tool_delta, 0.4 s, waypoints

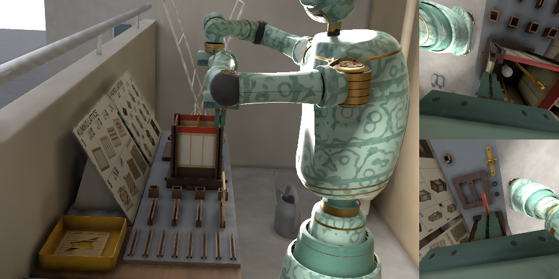R 25 369 1784, 0 100 -1, 100 0 0, 4. L 52 461 1551, -1 100 1, -100 -1 0, 4. Base. Camera 1415, 1 31 95, 100 -4 0

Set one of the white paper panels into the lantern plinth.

R500500500500500500496 L500501501500500500512
